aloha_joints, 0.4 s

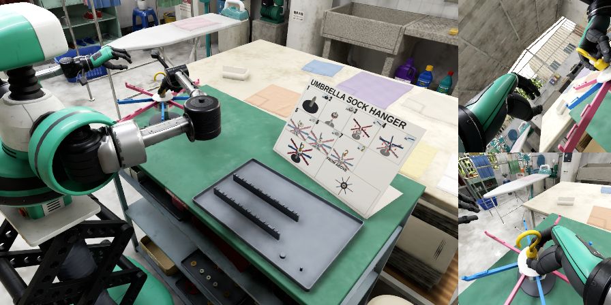R joints 98 23 -92 87 84 -35 64, 557 137 1007, -20 64 -74, 95 30 0, 21, tips 16 28 124, 24 64 125, 7 64 126, -9 40 58, -21 40 53. L joints 152 109 -147 120 154 -4 -94, 542 334 1073, 83 -18 -52, -42 41 -81, 18, tips 15 -30 125, 24 -63 125, 6 -63 125, -10 -40 66, -21 -39 60. Torso joints 237. Base. Camera -177 -811 1578, 62 50 -61, 63 -77 0
[2.659, 1.905, -2.558, 2.097, 2.679, -0.076, -1.638, 0.19, 0.015, -0.030, 0.125, 0.024, -0.063, 0.125, 0.006, -0.063, 0.125, -0.010, -0.040, 0.066, -0.021, -0.039, 0.060, 1.702, 0.407, -1.604, 1.517, 1.462, -0.605, 1.115, 0.22, 0.016, 0.028, 0.124, 0.024, 0.064, 0.125, 0.007, 0.064, 0.126, -0.009, 0.040, 0.058, -0.021, 0.040, 0.053, 0.237, 0.000, 0.000, 0.000]

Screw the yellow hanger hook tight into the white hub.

[2.657, 1.902, -2.555, 2.098, 2.680, -0.074, -1.636, 0.18, 0.015, -0.030, 0.125, 0.024, -0.063, 0.125, 0.006, -0.063, 0.125, -0.010, -0.040, 0.066, -0.021, -0.039, 0.059, 1.707, 0.376, -1.610, 1.723, 0.789, -0.930, 2.047, 0.07, 0.017, 0.049, 0.118, 0.022, 0.055, 0.123, 0.006, 0.052, 0.121, -0.010, 0.042, 0.056, -0.021, 0.041, 0.052, 0.236, 0.000, 0.000, 0.000]
